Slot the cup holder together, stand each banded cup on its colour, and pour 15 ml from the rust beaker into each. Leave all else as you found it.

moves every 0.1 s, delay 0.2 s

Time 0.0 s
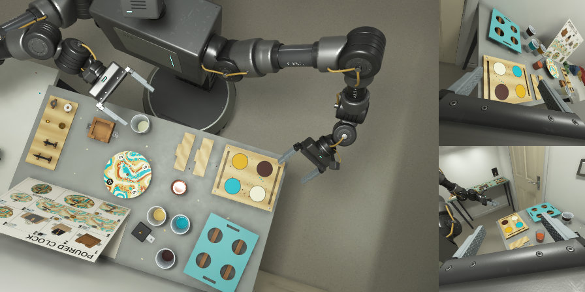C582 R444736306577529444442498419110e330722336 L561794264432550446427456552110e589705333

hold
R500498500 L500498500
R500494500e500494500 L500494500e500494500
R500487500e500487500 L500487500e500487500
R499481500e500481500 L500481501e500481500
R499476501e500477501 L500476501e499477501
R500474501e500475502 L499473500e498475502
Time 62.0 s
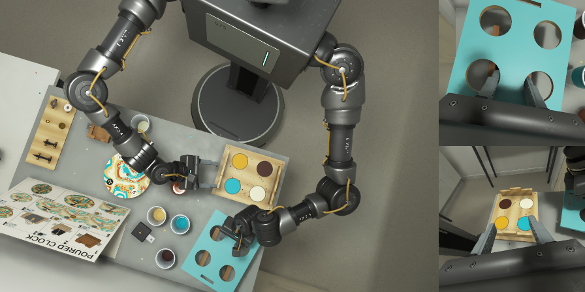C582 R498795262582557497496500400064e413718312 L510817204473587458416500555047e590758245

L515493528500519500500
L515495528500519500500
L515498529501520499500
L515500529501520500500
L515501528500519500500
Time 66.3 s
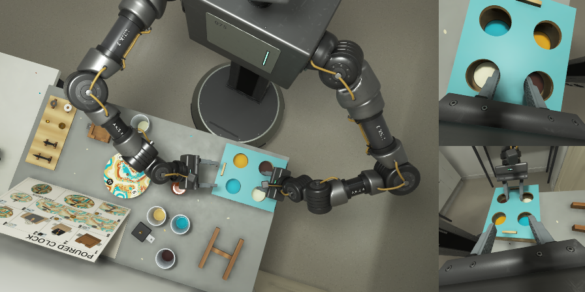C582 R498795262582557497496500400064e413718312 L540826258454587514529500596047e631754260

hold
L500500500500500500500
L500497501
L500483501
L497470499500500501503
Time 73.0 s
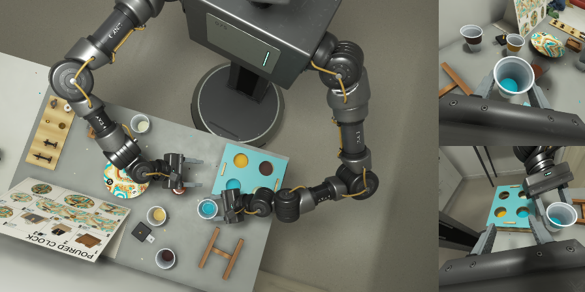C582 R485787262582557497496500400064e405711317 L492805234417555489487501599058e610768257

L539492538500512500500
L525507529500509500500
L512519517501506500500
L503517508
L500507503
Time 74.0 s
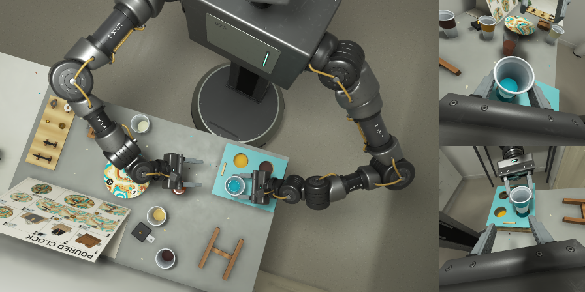C582 R485787262582557497496500400064e405711317 L513805253416555506507500600058e631760264

L500511499
L500521500
L500527501
L501528500499500500500
L500523500
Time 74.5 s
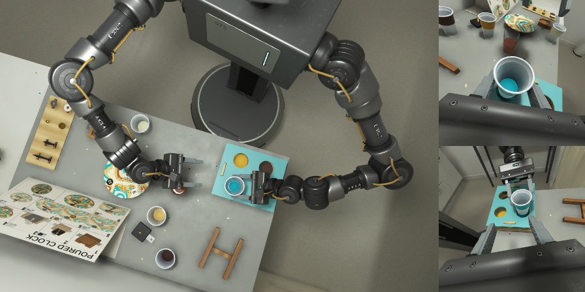C582 R485787262582557497496500400064e405711317 L513811253416555506507499600058e630764266

L500516500500500500520
L500507500
hold
hold
hold
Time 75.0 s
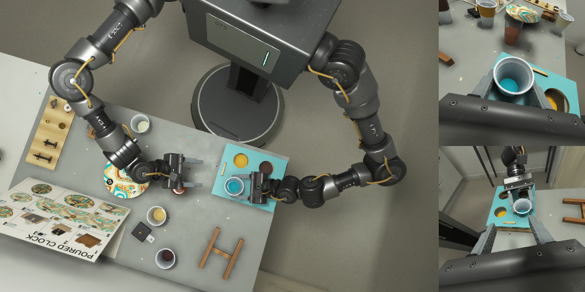C582 R485787262582557497496500400064e405711317 L513820252416554506507500600069e628767267

hold
R490498495500507500503 L511480499
R479496490500515500506 L518462500
R473494488499518499500 L505458508499502499500
R473494489499518499503 L483467520500505499503
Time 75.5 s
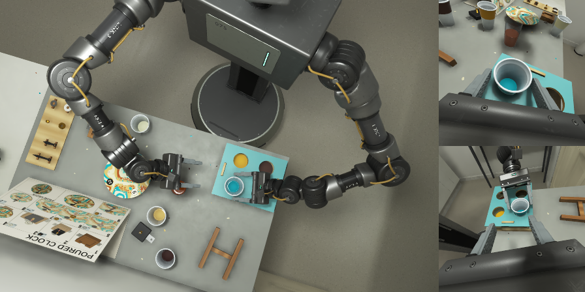C582 R483787261581558491489500401065e404711318 L516814252416554506507500600078e630765267

R472495488500519499500 L466478527500506499500
R472496487500519500500 L458488531501506499500
R473496487500518500500 L455494533501505499500
R473495487499518500506 L455497534500504500500
R474495489499518500500 L456499534500504500500
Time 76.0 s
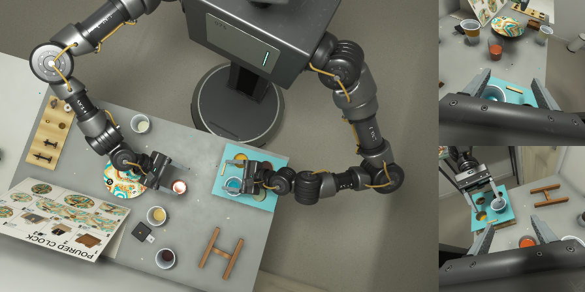C582 R467784253573557462454500411073e392712331 L500802266418556513516499599081e619766260

R473494489499518499503e489498515 L456500533500504500500
R472495488500518499500 L456502532500504500503
R472496488500519500500 L455503531500503500500
R472495489500519500500 L455503531500503500500
R472495490499518500500 L455504532500503500500
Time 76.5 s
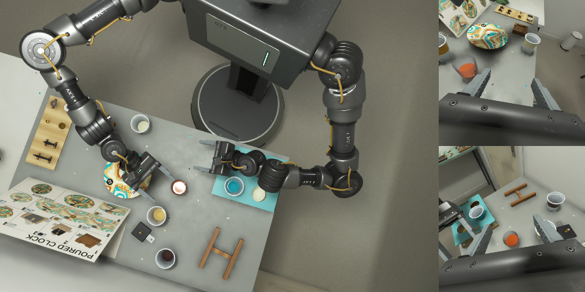C582 R454782248559556442430500429082e387712337 L479802281419556519522499598081e598775258

R472495490499518500500 L455504530500503501500
R472495489500518500503 L453505530500503501500
R471495489500518500500 L453505528500503501500
R472495489499518500500 L453506527500502500500
R472495490499519500500e500496500 L452506525500502501500
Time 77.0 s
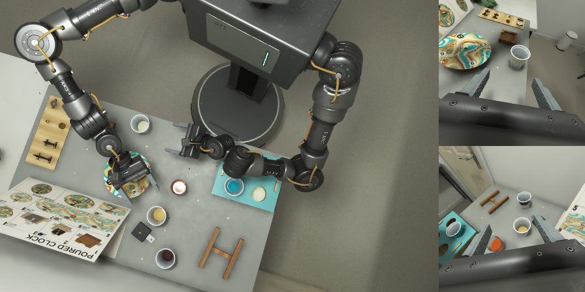C582 R439779242537555425410500456085e384711341 L454804297420555523528499596084e571783263

R473495492500517500500 L455505523499502501500
R483497495500511500500 L471503514
hold
R501500499
hold
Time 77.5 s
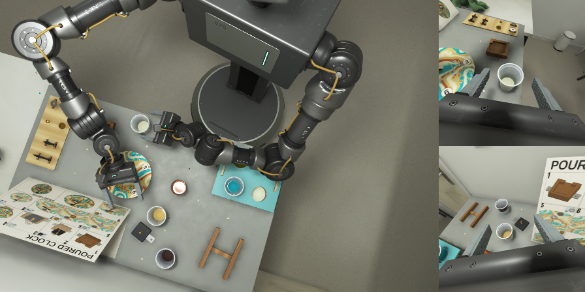C582 R426777238516554418402500481085e384710342 L434807308420555525531500595084e548784272

hold
hold
L499500501
R499500501
hold
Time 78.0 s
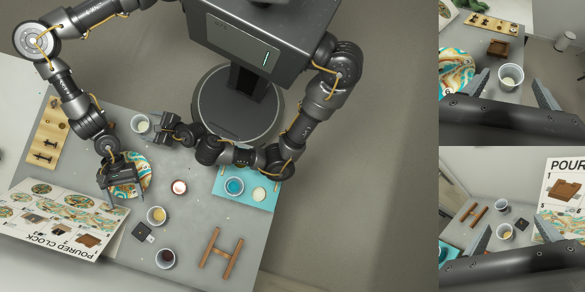C582 R427777238516555418402500481085e384710342 L434807307420555525530500595084e549784272

R500500500
hold
hold
L493516503
L486532506501501500497
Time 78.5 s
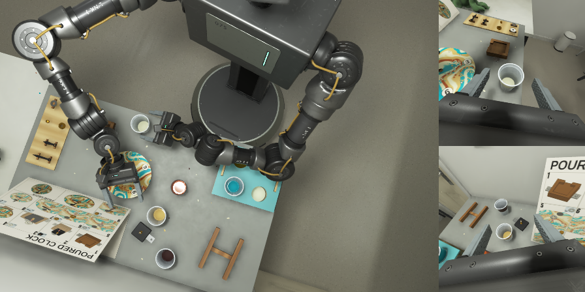C582 R427777238516555418402500481085e384710342 L434807307420555525530500595084e549784272

L484536507
R500500500 L485530506500500500500
L487523505499499500497
L490516504
L495509502500500500497
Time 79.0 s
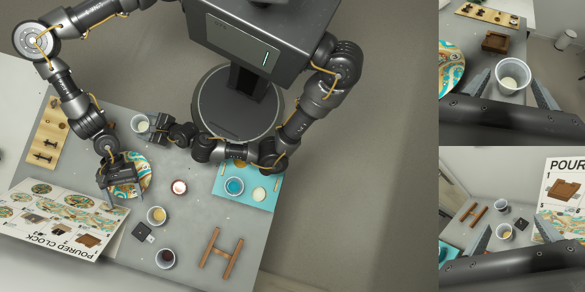C582 R427777238516555418402500481085e384710342 L427822310420554526531500595079e544787279

hold
L500500500500500500497
hold
L500500500500500500497
hold
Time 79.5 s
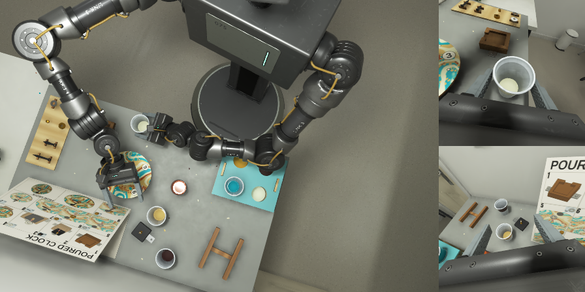C582 R427777238516555418402500481085e384710342 L425825311420554526531500595073e543788280

L500500500500500500497
hold
L501500500500500500497
hold
L500500500500500500497
